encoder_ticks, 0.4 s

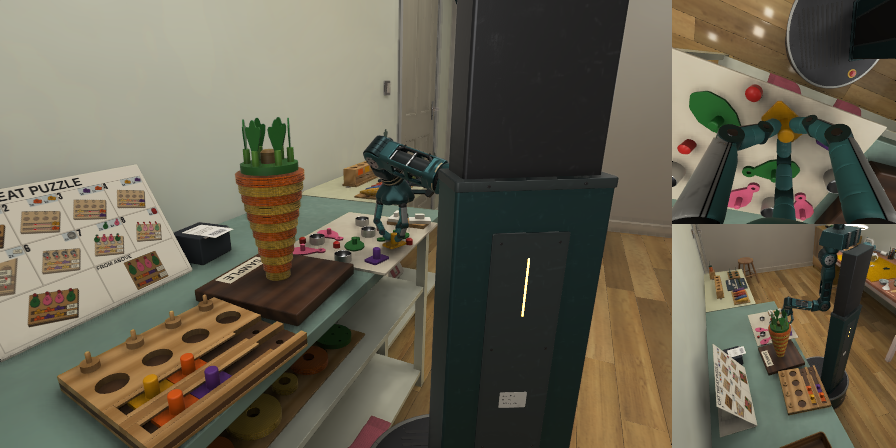R joints -47 -8 111 -40 -98 -102, 304 139 808, 0 0 -100, -78 63 0, 13, tips 0 -13 152, 14 8 152, -14 8 152. Torso joints 720. Base. Camera -764 286 1185, 95 1 -30, 0 -100 -3
1510,1958,3316,1590,931,889,13,0,-13,152,14,8,152,-14,8,152,720,0,0,2048

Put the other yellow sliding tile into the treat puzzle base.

1492,1959,3454,1538,805,976,0,0,4,143,-7,-4,139,7,-5,139,720,0,0,2048
